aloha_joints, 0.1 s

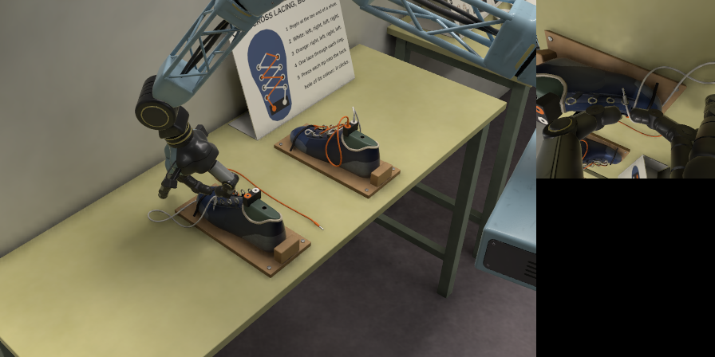R joints -3 68 7 75 -24 55 19, 783 30 82, -22 -26 -94, 97 4 -24, 13, tips 0 -19 158, 30 124 157, 0 17 160, -30 124 157. Torso joints 694. Base. Camera 60 969 1087, 41 -66 -63, -86 -52 -2
[-0.058, 1.186, 0.117, 1.310, -0.421, 0.960, 0.340, 0.08, 0.000, -0.019, 0.158, 0.030, 0.124, 0.157, 0.000, 0.017, 0.160, -0.030, 0.124, 0.157, 0.694, 0.000, 0.000, 0.000]

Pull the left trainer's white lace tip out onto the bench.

[-0.073, 1.146, 0.101, 1.353, -0.387, 0.909, 0.443, 0.08, 0.000, -0.019, 0.158, 0.030, 0.125, 0.157, 0.000, 0.017, 0.160, -0.030, 0.124, 0.157, 0.693, 0.000, 0.000, 0.000]
